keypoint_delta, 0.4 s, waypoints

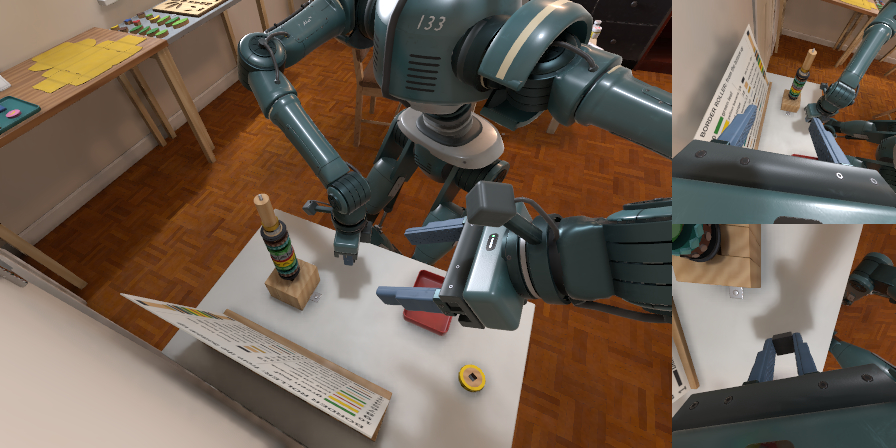R -21 631 403, -4 100 2, 17 -2 99, 25. L 50 319 188, -70 61 37, 47 1 88, 74. Base. Camera 728, -7 79 61, 100 8 0

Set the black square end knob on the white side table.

R495567507499499508517500483 L500500500 B500500500
